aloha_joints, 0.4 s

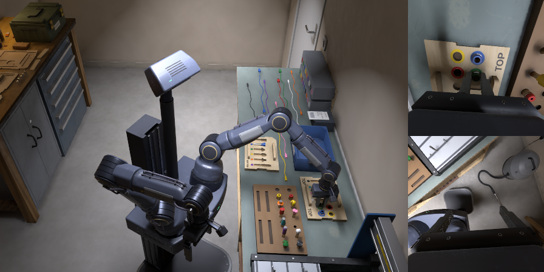R joints -27 -11 -21 97 -24 96 5, 312 -318 358, 0 0 -100, 0 -100 0, 110. L joints 13 50 0 72 -23 56 -61, 572 329 34, 0 0 -100, -88 -48 0, 20. Torso joints 537. Base. Camera 686 -892 1426, -39 64 -66, 85 52 0
[0.226, 0.872, 0.000, 1.253, -0.410, 0.977, -1.071, 0.18, -0.472, -0.198, -0.363, 1.687, -0.419, 1.674, 0.081, 1.00, 0.537, 0.000, 0.000, 0.000]

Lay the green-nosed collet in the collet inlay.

[0.227, 0.871, -0.001, 1.254, -0.410, 0.977, -1.071, 0.32, -0.473, -0.198, -0.362, 1.687, -0.419, 1.674, 0.082, 1.00, 0.537, 0.000, 0.000, 0.000]
